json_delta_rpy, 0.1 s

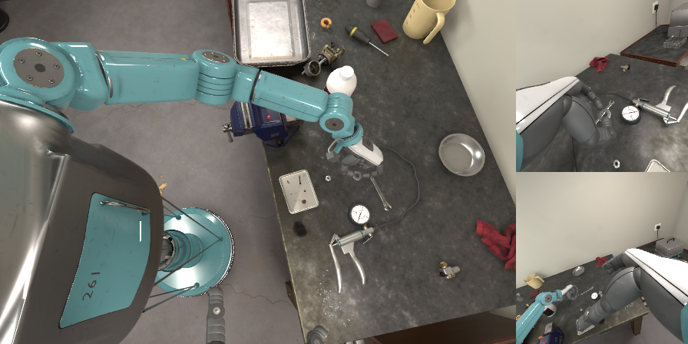R 386 -33 601, 14 78 -61, 95 -28 -14, 96, tips 15 -12 123, 21 106 124, 4 106 125. L 616 256 177, 0 -38 -93, -100 1 0, 10, tips 18 -29 107, 18 -63 108, 6 -45 63. Camera 372 35 939, -3 26 -97, 99 10 0

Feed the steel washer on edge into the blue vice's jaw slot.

{"right": {"position": {"x": 0.1, "y": 0.1, "z": 7.9}}, "left": {"position": {"x": 0.0, "y": 0.0, "z": 8.5}, "grip": 0.00}}
